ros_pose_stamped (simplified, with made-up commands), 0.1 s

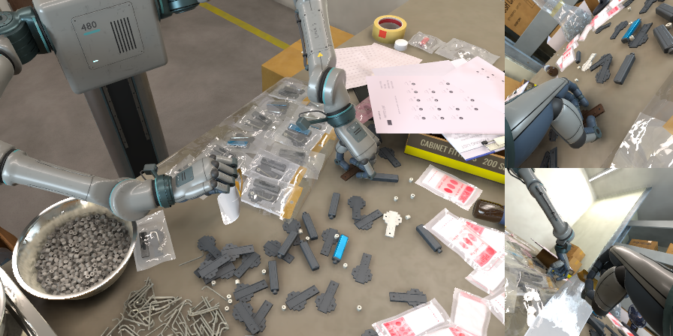R 587 99 876, 25 79 -57, 16 54 82, 0, tips 17 40 104, 20 51 102, 7 32 70, -8 29 64, -17 31 56. L 630 367 781, -2 2 -100, -96 -27 1, 7, tips 18 -29 104, 18 -66 105, 7 -37 87, -9 -31 78, -18 -32 70. Camera 1129 -127 1562, -60 29 -74, 48 88 -5
right_pose: {position: {x: 0.5867, y: 0.0991, z: 0.8755}, orientation: {x: 0.132, y: 0.875, z: 0.459, w: 0.073}}
right_gripper: {position: 0.0000}
right_thumb: {thumb_x: 0.0169, thumb_y: 0.0399, thumb_z: 0.1038}
right_index: {index_x: 0.0201, index_y: 0.0507, index_z: 0.1015}
right_middle: {middle_x: 0.0068, middle_y: 0.0322, middle_z: 0.0702}
right_ring: {ring_x: -0.0080, ring_y: 0.0289, ring_z: 0.0639}
right_little: {little_x: -0.0170, little_y: 0.0308, little_z: 0.0564}
left_pose: {position: {x: 0.6304, y: 0.3666, z: 0.7814}, orientation: {x: -0.796, y: 0.605, z: 0.013, w: 0.004}}
left_gripper: {position: 0.0071}
left_thumb: {thumb_x: 0.0178, thumb_y: -0.0294, thumb_z: 0.1040}
left_index: {index_x: 0.0180, index_y: -0.0662, index_z: 0.1051}
left_middle: {middle_x: 0.0065, middle_y: -0.0368, middle_z: 0.0868}
left_ring: {ring_x: -0.0087, ring_y: -0.0312, ring_z: 0.0784}
left_little: {little_x: -0.0185, little_y: -0.0324, little_z: 0.0703}

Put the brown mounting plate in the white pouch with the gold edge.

right_pose: {position: {x: 0.5872, y: 0.0990, z: 0.8751}, orientation: {x: 0.132, y: 0.875, z: 0.459, w: 0.072}}
right_thumb: {thumb_x: 0.0195, thumb_y: 0.0526, thumb_z: 0.0957}
right_index: {index_x: 0.0230, index_y: 0.0407, index_z: 0.0940}
right_middle: {middle_x: 0.0067, middle_y: 0.0320, middle_z: 0.0700}
right_ring: {ring_x: -0.0086, ring_y: 0.0293, ring_z: 0.0623}
right_little: {little_x: -0.0167, little_y: 0.0310, little_z: 0.0574}
left_pose: {position: {x: 0.6307, y: 0.3663, z: 0.7751}, orientation: {x: -0.796, y: 0.605, z: 0.013, w: 0.005}}
left_gripper: {position: 0.0074}
left_thumb: {thumb_x: 0.0177, thumb_y: -0.0292, thumb_z: 0.1040}
left_index: {index_x: 0.0179, index_y: -0.0663, index_z: 0.1050}
left_middle: {middle_x: 0.0065, middle_y: -0.0368, middle_z: 0.0869}
left_ring: {ring_x: -0.0087, ring_y: -0.0311, ring_z: 0.0775}
left_little: {little_x: -0.0181, little_y: -0.0326, little_z: 0.0707}
